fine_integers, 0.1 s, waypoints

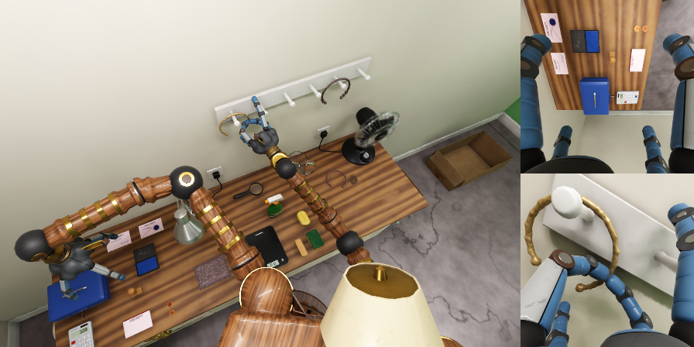R 714 569 1443, 58 81 5, 79 -54 -28, 1, tips 0 -10 162, 116 0 177, -1 11 162, -115 0 177. L -33 850 1377, 0 0 -100, 0 -100 0, 195, tips 0 110 179, 110 0 179, 0 -110 179, -110 0 179. Camera 23 233 2357, 44 18 -88, 36 -93 -1
71442,56862,144309,-16272,-5635,-14803,66,0,-963,16240,11556,-5,17702,-78,1063,16221,-11531,1,17702,-3256,84977,137710,31402,1,-33,19540,0,10968,17887,10974,-2,17883,1,-10982,17880,-10983,-1,17879

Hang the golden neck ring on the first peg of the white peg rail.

71397,56888,144274,-16267,-5621,-14791,232,0,-1046,16228,11652,-5,17703,-92,1144,16210,-11496,2,17716,-3297,84950,137751,31416,-4,-22,19540,0,10968,17887,10974,-2,17883,1,-10982,17880,-10984,-1,17878
